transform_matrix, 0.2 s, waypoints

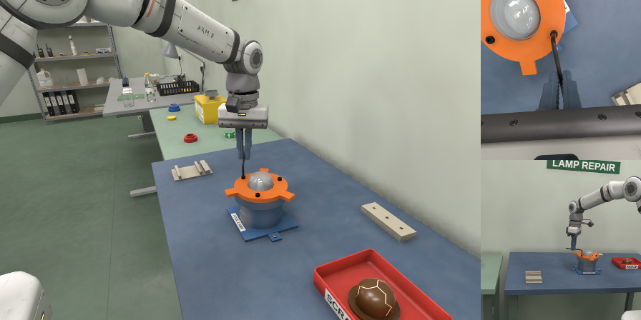R 616 286 135, -2 1 -100, -86 51 2, 5. Camera 385 -311 419, 31 85 -42, 93 -36 -4
matrix: -0.509 -0.861 -0.019 0.616 -0.861 0.509 0.007 0.286 0.004 0.020 -1.000 0.135; gripper: 0.005

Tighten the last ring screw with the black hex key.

matrix: -0.626 -0.780 -0.010 0.626 -0.780 0.626 -0.007 0.282 0.011 0.004 -1.000 0.133; gripper: 0.000
